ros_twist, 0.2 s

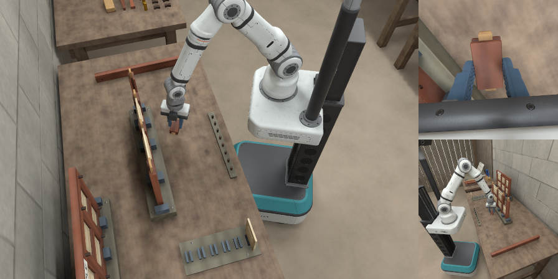R 472 214 94, 7 3 -100, -100 3 -7, 35. Base. Camera 177 1111 1334, 9 -56 -82, -99 -16 0

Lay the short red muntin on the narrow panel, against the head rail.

twist: {linear: {x: 0.054, y: -0.010, z: 0.106}, angular: {x: 0.28, y: -0.67, z: 0.23}}
gripper: {position: 0.026}
cmd_vel: {linear: {x: 0.000, y: 0.000}, angular: {z: 0.00}}
